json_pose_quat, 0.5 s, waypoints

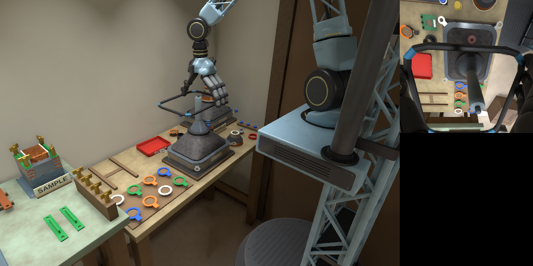R 528 131 260, -5 0 -100, -99 -12 5, 152, tips 0 -108 165, 30 100 171, 0 105 168, -30 104 168. Camera -208 834 646, 64 -60 -48, -69 -73 -1
{"arm": {"position": [0.528, 0.131, 0.260], "rotation": [0.018, 0.748, -0.663, -0.017], "gripper": 0.152, "thumb": [0.000, -0.108, 0.165], "index": [0.030, 0.100, 0.171], "middle": [0.000, 0.105, 0.168], "ring": [-0.030, 0.104, 0.168]}}

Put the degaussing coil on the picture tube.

{"arm": {"position": [0.505, 0.099, 0.144], "rotation": [0.019, 0.747, -0.664, -0.017], "thumb": [0.000, -0.081, 0.177], "index": [0.030, 0.087, 0.176], "middle": [0.000, 0.085, 0.177], "ring": [-0.030, 0.088, 0.175]}}
